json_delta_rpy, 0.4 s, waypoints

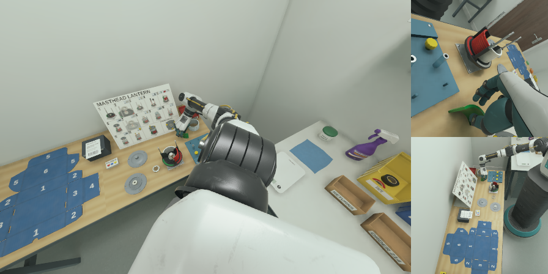R 351 -520 849, 22 3 -98, 17 98 7, 21, tips 15 29 125, 24 65 126, 6 65 126, -10 40 66, -21 39 60. Base. Head -69 54. Camera 17 -75 1553, 22 -55 -81, -93 -37 0

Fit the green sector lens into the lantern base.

{"arm": {"position": {"x": -0.1, "y": 0.3, "z": 0.0}, "grip": 0.07, "thumb": {"thumb_x": 0.0, "thumb_y": 7.0, "thumb_z": 0.0}, "index": {"index_x": 0.1, "index_y": -7.3, "index_z": 0.1}, "middle": {"middle_x": 0.0, "middle_y": -7.4, "middle_z": 0.1}, "ring": {"ring_x": 0.0, "ring_y": 0.0, "ring_z": -0.2}, "little": {"little_x": 0.2, "little_y": 0.5, "little_z": -0.1}}, "head": {"pan": 0.1, "tilt": 0.0}}
